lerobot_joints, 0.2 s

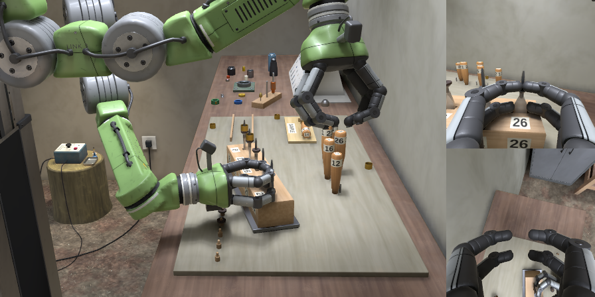R joints -4 9 69 41 95 146 -82, 592 -270 271, 11 -41 -91, -96 -26 0, 23, tips 18 -19 130, 18 19 131, -18 19 131, -18 -20 131. L joints -63 7 11 54 57 94 -7, 498 -87 103, 97 24 1, 24 -97 4, 0, tips 18 10 131, 18 -6 131, -18 -17 130, -18 18 130. Torso joints 800. Base. Camera 472 -993 535, -7 92 -38, 100 6 -3
{"right_j1.pos": -3.6, "right_j2.pos": 9.5, "right_j3.pos": 69.0, "right_j4.pos": 41.0, "right_j5.pos": 95.2, "right_j6.pos": 145.9, "right_j7.pos": -81.7, "right_grip.pos": 18, "right_thumb_x.pos": 18.4, "right_thumb_y.pos": -19.3, "right_thumb_z.pos": 130.5, "right_index_x.pos": 18.4, "right_index_y.pos": 19.4, "right_index_z.pos": 130.7, "right_middle_x.pos": -18.4, "right_middle_y.pos": 19.3, "right_middle_z.pos": 130.5, "right_ring_x.pos": -18.4, "right_ring_y.pos": -19.8, "right_ring_z.pos": 130.8, "left_j1.pos": -63.4, "left_j2.pos": 7.2, "left_j3.pos": 10.9, "left_j4.pos": 53.7, "left_j5.pos": 57.1, "left_j6.pos": 93.8, "left_j7.pos": -6.7, "left_grip.pos": 0, "left_thumb_x.pos": 18.4, "left_thumb_y.pos": 10.1, "left_thumb_z.pos": 130.6, "left_index_x.pos": 18.4, "left_index_y.pos": -5.5, "left_index_z.pos": 130.9, "left_middle_x.pos": -18.4, "left_middle_y.pos": -16.7, "left_middle_z.pos": 130.2, "left_ring_x.pos": -18.4, "left_ring_y.pos": 17.6, "left_ring_z.pos": 130.5, "t1.pos": 800.0, "forward.pos": 0.0, "left.pos": 0.0, "turn_left.pos": 0.0}

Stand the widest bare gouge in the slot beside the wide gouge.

{"right_j1.pos": -3.6, "right_j2.pos": 9.5, "right_j3.pos": 69.0, "right_j4.pos": 41.0, "right_j5.pos": 95.2, "right_j6.pos": 145.9, "right_j7.pos": -81.7, "right_grip.pos": 18, "right_thumb_x.pos": 18.4, "right_thumb_y.pos": -19.1, "right_thumb_z.pos": 130.5, "right_index_x.pos": 18.4, "right_index_y.pos": 19.1, "right_index_z.pos": 130.5, "right_middle_x.pos": -18.4, "right_middle_y.pos": 18.8, "right_middle_z.pos": 130.5, "right_ring_x.pos": -18.4, "right_ring_y.pos": -19.2, "right_ring_z.pos": 130.7, "left_j1.pos": -63.5, "left_j2.pos": 7.1, "left_j3.pos": 11.0, "left_j4.pos": 53.8, "left_j5.pos": 57.2, "left_j6.pos": 93.9, "left_j7.pos": -7.0, "left_grip.pos": 2, "left_thumb_x.pos": 18.4, "left_thumb_y.pos": 12.6, "left_thumb_z.pos": 130.6, "left_index_x.pos": 18.4, "left_index_y.pos": -7.6, "left_index_z.pos": 130.9, "left_middle_x.pos": -18.4, "left_middle_y.pos": -18.8, "left_middle_z.pos": 130.2, "left_ring_x.pos": -18.4, "left_ring_y.pos": 19.6, "left_ring_z.pos": 130.4, "t1.pos": 800.0, "forward.pos": -0.1, "left.pos": 0.0, "turn_left.pos": 0.0}
